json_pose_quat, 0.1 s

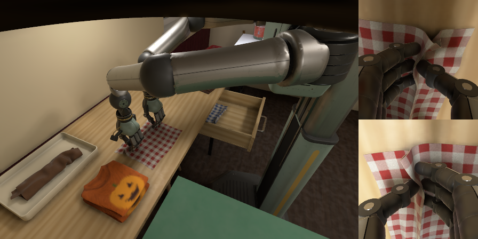R 558 10 811, -4 0 -100, -97 24 4, 0, tips 0 -7 142, 23 5 145, 0 10 146, -23 6 145. L 609 173 811, -4 2 -100, 97 -24 -4, 0, tips 0 7 142, 23 -6 145, 0 -11 146, -23 -7 145. Base. Camera 294 709 1446, 15 -75 -64, -98 -20 1
{"right": {"position": [0.558, 0.010, 0.811], "rotation": [0.015, 0.618, -0.786, -0.014], "gripper": 0.000, "thumb": [0.000, -0.007, 0.142], "index": [0.023, 0.005, 0.145], "middle": [0.000, 0.010, 0.146], "ring": [-0.023, 0.006, 0.145]}, "left": {"position": [0.609, 0.173, 0.811], "rotation": [0.019, -0.786, -0.617, 0.011], "gripper": 0.000, "thumb": [0.000, 0.007, 0.142], "index": [0.023, -0.006, 0.145], "middle": [0.000, -0.011, 0.146], "ring": [-0.023, -0.007, 0.145]}, "base": [0.000, 0.000, 0.000]}

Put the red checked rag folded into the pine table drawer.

{"right": {"position": [0.556, 0.010, 0.826], "rotation": [0.009, 0.618, -0.786, -0.008], "thumb": [0.000, -0.002, 0.140], "middle": [0.000, 0.005, 0.144], "ring": [-0.023, 0.005, 0.144]}, "left": {"position": [0.607, 0.174, 0.828], "rotation": [0.010, -0.787, -0.617, 0.008], "thumb": [0.000, 0.002, 0.140], "middle": [0.000, -0.006, 0.144], "ring": [-0.023, -0.006, 0.145]}}
